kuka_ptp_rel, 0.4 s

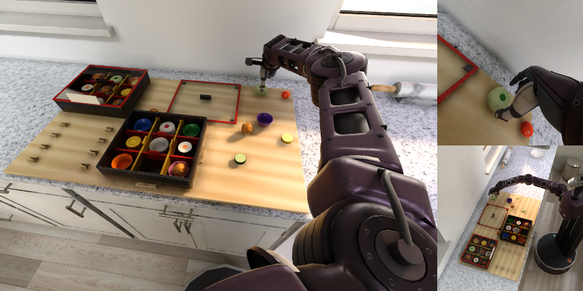R joints 92 54 -115 43 85 -43 39, 595 -540 970, 0 0 -100, 77 -64 0, 40, tips 13 3 105, 13 75 105, 6 37 62, -8 34 56, -18 32 50. Torso joints 704. Base. Camera 116 -43 1419, 53 -32 -79, -52 -85 0

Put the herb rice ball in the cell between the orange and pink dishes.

PTP_REL {A1 -2.86, A2 -1.16, A3 1.00, A4 -2.46, A5 0.90, A6 1.72, A7 -0.87}
GRIP(40.1)
